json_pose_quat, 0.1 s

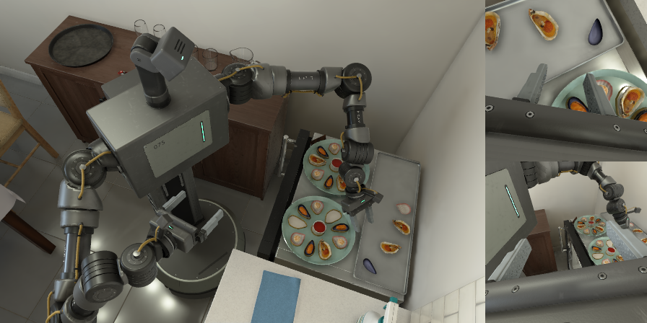R 350 -79 420, -28 93 -24, 93 33 17, 110. L 601 406 55, 61 -7 -79, -12 -99 0, 53. Base. Camera 731 -246 1256, -42 34 -84, 62 78 0
{"right": {"position": [0.350, -0.079, 0.420], "rotation": [0.461, -0.410, -0.672, -0.410], "gripper": 0.110}, "left": {"position": [0.601, 0.406, 0.055], "rotation": [0.020, 0.944, -0.055, 0.324], "gripper": 0.053}, "base": [0.000, 0.000, 0.000]}

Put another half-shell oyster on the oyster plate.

{"left": {"position": [0.632, 0.458, 0.051], "rotation": [0.013, 0.944, -0.044, 0.327]}}
